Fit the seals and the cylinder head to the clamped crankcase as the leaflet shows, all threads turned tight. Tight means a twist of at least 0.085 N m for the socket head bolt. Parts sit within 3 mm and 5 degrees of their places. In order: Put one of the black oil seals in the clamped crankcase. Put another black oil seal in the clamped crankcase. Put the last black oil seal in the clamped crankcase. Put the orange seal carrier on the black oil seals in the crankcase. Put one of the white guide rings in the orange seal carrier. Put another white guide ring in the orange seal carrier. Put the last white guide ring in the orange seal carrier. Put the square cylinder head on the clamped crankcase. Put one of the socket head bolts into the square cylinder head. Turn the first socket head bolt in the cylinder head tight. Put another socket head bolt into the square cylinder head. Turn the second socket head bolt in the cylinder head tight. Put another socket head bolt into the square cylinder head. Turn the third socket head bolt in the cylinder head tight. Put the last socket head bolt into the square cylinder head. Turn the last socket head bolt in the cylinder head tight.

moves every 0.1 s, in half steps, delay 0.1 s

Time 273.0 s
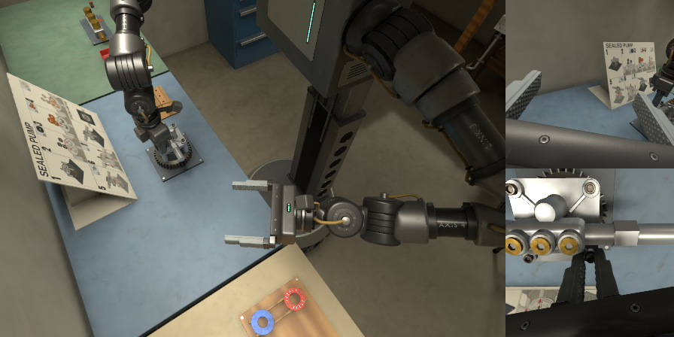C558 R432691388500600500584500446013e426597443 L490641315401507508508505600111e617615298

R500498500500374500500e505464485
R500500500500374500500
R500498500500372500500
R500498500500374500500e506468489
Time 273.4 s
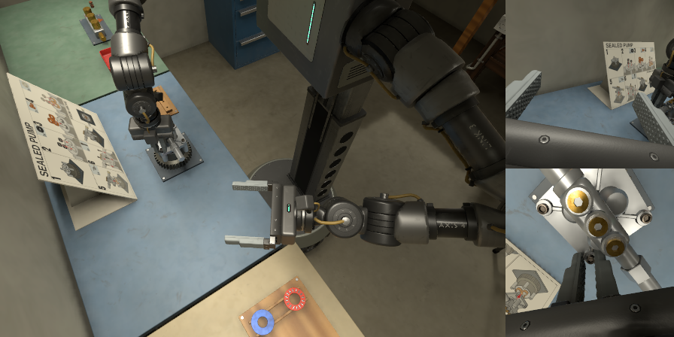C558 R432691388500600500598500521013e427592441 L490642315401507508508505600111e617615298

R501500502500372500500
R500500500500374500500e511464485
R500498500500374500500e507476491
R500498500499372498500
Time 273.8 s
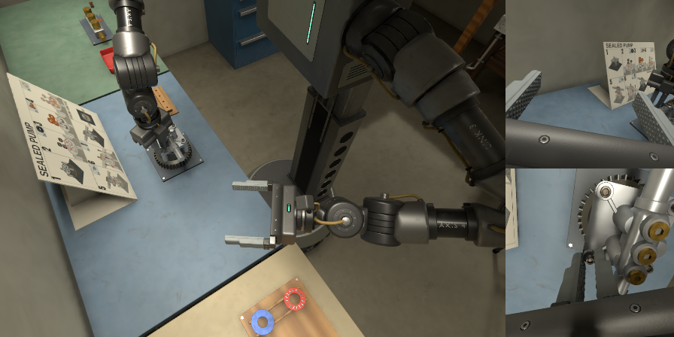C558 R432691388500600500534500594013e429584437 L490641315401507508508505600111e617615298

R501500502499372498500e500496500
R498498501498374501500e496502506
R501502502498374501500e496508506
R500500500500372500500e500500500
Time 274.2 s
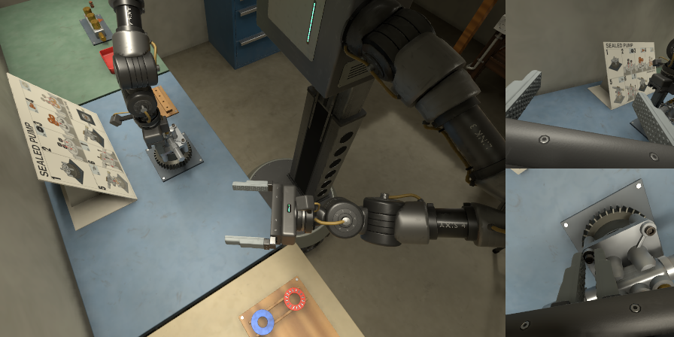C558 R432691388500600500448500585013e429584438 L490642315401507508508505600111e617615298

R500498500500372500500e500496500
R500498500500374500500e500498500
R501500502500374500500e500502500
R500500500500374500500e501498497
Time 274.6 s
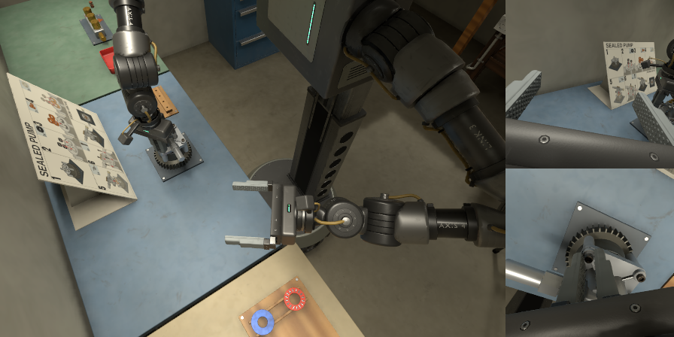C558 R432691388500600500401500513013e429584438 L490641315401507508508505600111e617614298

R500500500500372500500e500496500
R500500500500374500500e500500500
R499500503500374500500e497504503
R498500501499374498500e500498500
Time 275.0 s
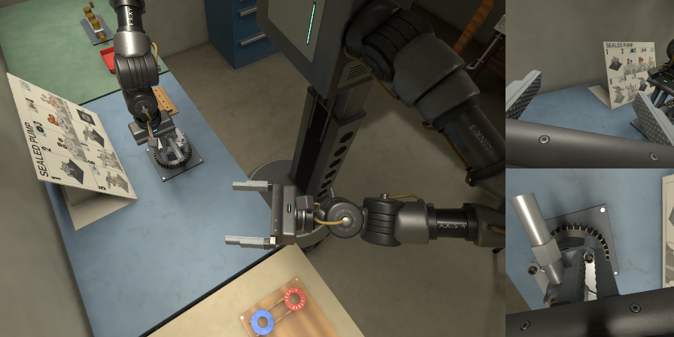C558 R433691388500600500421500439013e429584437 L490642315401507508508505600111e617615298

R500500500499372498500
R500500500500372500500
R503498501500400500487
R502498499500448500500
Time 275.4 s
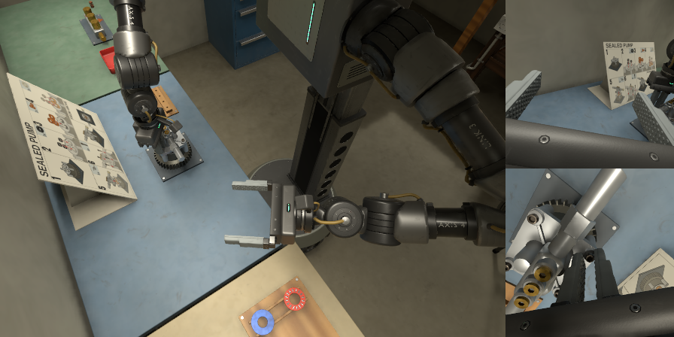C558 R433691388500600500504500400013e431580435 L490641315401507508508505600111e617615298

hold
hold
R498500501500528500500
R498500501500576500500
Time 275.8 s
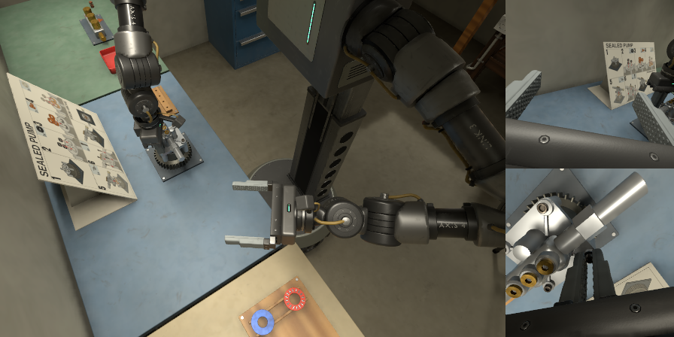C558 R433691388500600500505500400009e432580435 L490641315401507508508505600111e617615298

R498500501500612500500
R498500501500624500500
R498500501500626500500
R498500501501628502500
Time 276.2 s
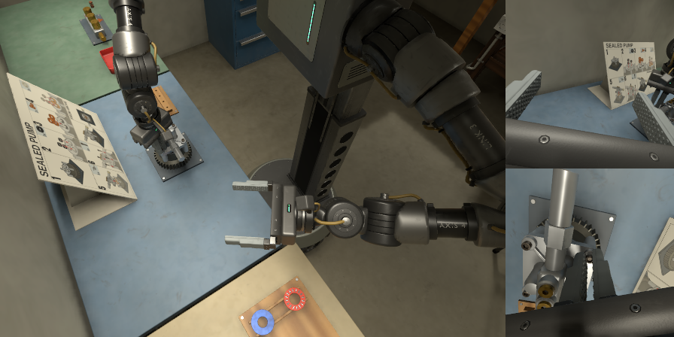C558 R433691388501600500429500429009e428586439 L490641315401507508508505600111e617615298

R498500501501626502500
R498498501500626500500
R498498501500628500500
R498498501500628500500
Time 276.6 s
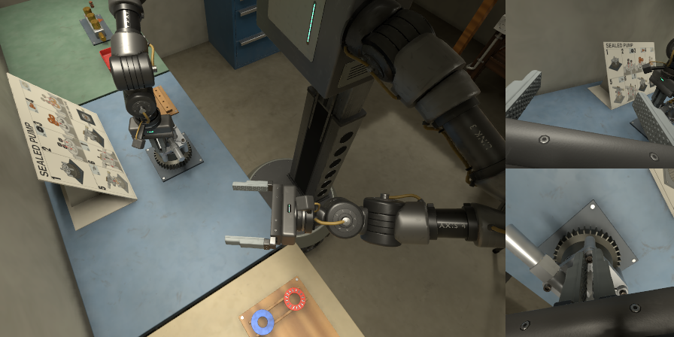C558 R433691388500600500401500511009e426593441 L490642315401507508508505600111e617615298

R498498501500628500500
R498498501501626502500e500508504
R498498501501626502500e501496497
R498498501501626502500e501496497
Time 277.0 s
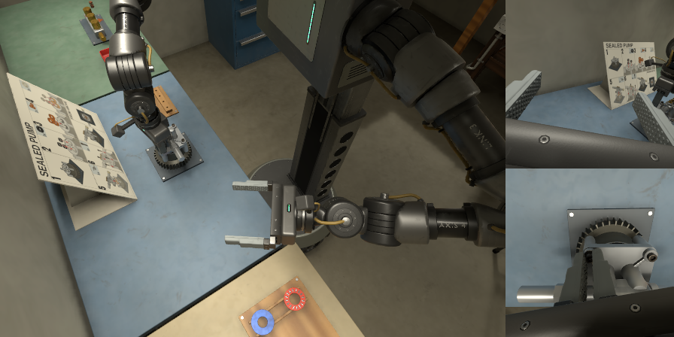C558 R433691388500600500446500584009e426597443 L490641315401507508508505600111e617615298

R498498501500628500500e499496498
R498498501500626500500e499500498
R498498501500626500500e499500498
R498498501500628500500e499500503
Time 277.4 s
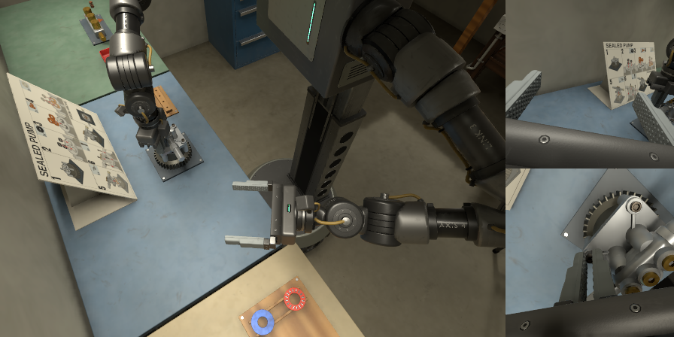C558 R433691388500600500533500594009e426597443 L490642315401507508508505600111e617615298

R498498501500626500500e499498498
R498498501502626499500e502492499
R498498501502628499500e502494499
R498498501502628499500e501498497
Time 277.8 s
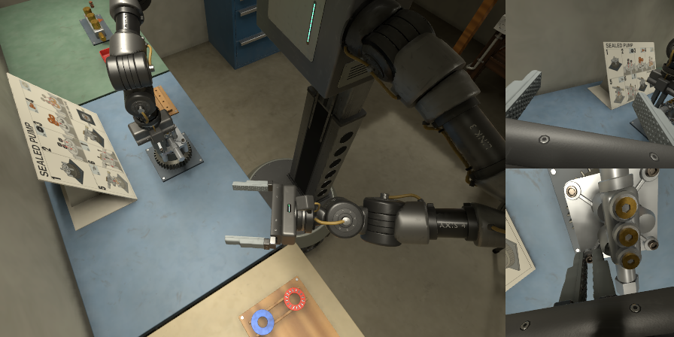C558 R433691388501600500594499533009e426597443 L490641315401507508508505600111e617615298

R498498501501626502500e501496497
R498498501501626502500e500502500
R498498501501626502500
R498498501500628500500e498522505
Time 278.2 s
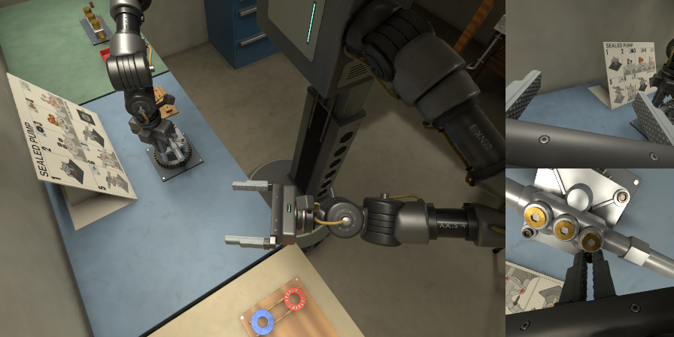C558 R433691388500600500590500457009e426597443 L490642315401507508508505600111e617615298

R498498501500600500500
R498498501500552500500
hold
hold
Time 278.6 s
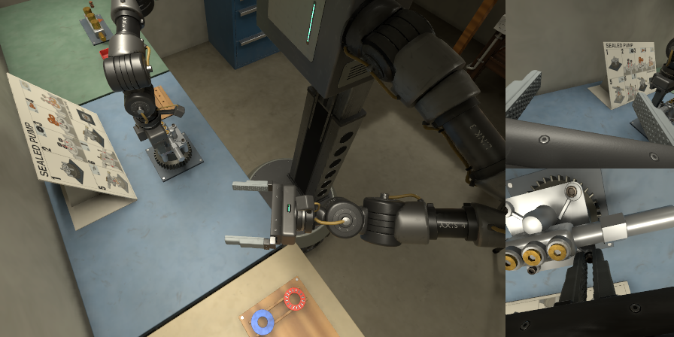C558 R433691388500600500553500415009e426601444 L490641315401507508508505600111e617615298

hold
R500500500500500500500
hold
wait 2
R500500500500498500510
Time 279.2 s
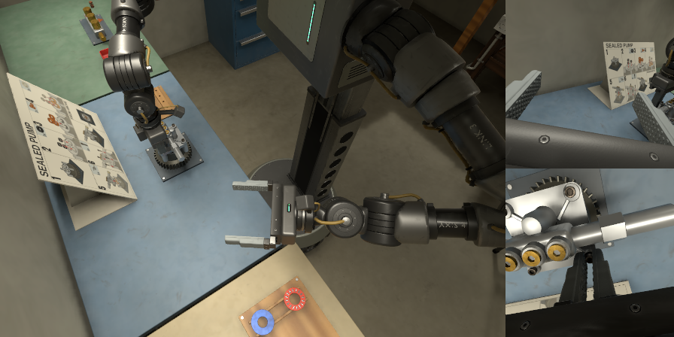C558 R433691388501600500553500415009e426601444 L490641315401507508508505600111e617615298

R500500500500500500504
R498500501500480500500
R498498501498434501500
R500498500498394501500
R500498500500378500500e503468488
